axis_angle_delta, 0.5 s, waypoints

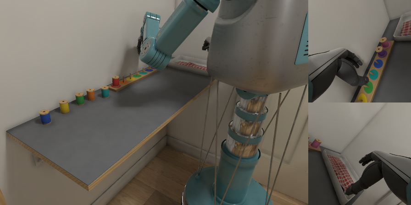R 381 -63 136, 46 -22 -86, 78 -36 51, 90, tips 15 -5 125, 21 99 125, 4 100 125. L 531 233 118, 3 -2 -100, -100 3 -3, 42, tips 15 -18 125, 21 -75 125, 4 -75 125. Base. Camera -520 757 461, 77 -43 -47, -48 -88 3

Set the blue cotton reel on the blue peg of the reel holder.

right position: 0.0 0.0 0.0; gripper: 9.1; thumb: 0.0 0.0 0.0; index: 0.0 0.0 0.0; middle: 0.0 0.0 0.0
left position: -5.4 9.6 0.0; rotation: 0.03 0.02 1.00 16.2; gripper: 4.3; thumb: 0.0 0.0 0.0; index: 0.0 0.0 0.0; middle: 0.0 0.0 0.0
base: 0.0 0.0 0.0
